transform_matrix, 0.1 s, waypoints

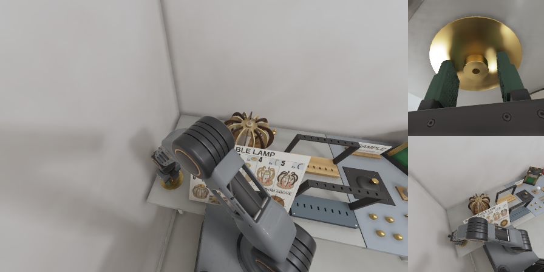R 292 386 21, 0 0 -100, 86 -51 0, 50. Base. Camera 14 179 737, 61 10 -79, 17 -99 0
matrix: 0.515 0.857 0.003 0.292 0.857 -0.515 -0.002 0.386 0.000 0.003 -1.000 0.021; gripper: 0.050
base: 0.000 0.000 0.000

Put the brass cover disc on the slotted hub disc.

matrix: 0.515 0.857 0.003 0.292 0.857 -0.515 -0.001 0.386 0.001 0.003 -1.000 0.016
base: 0.000 0.000 0.001
